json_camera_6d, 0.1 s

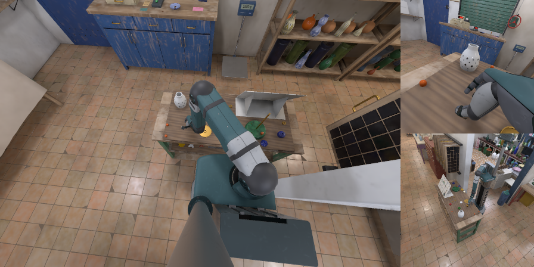R -116 -72 1048, -46 34 82, 1 -92 39, 21, tips 15 22 124, 15 72 125, 7 43 74. Base. Head 5 67. Camera 1014, 0 -40 -92
{"arm": {"position": [-0.116, -0.072, 1.048], "rotation": [-0.886, -0.189, -0.424, 0.011, -0.921, 0.390], "gripper": 0.021, "thumb": [0.015, 0.022, 0.124], "index": [0.015, 0.072, 0.125], "middle": [0.007, 0.043, 0.074]}, "base": [0.000, 0.000, 0.000], "head": [0.090, 1.162]}

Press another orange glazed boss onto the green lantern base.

{"arm": {"position": [-0.170, -0.077, 1.055], "rotation": [-0.876, -0.146, -0.459, -0.050, -0.920, 0.389], "gripper": 0.021, "thumb": [0.015, 0.022, 0.124], "index": [0.015, 0.072, 0.126], "middle": [0.007, 0.043, 0.074]}, "base": [0.000, 0.000, 0.000], "head": [0.090, 1.162]}
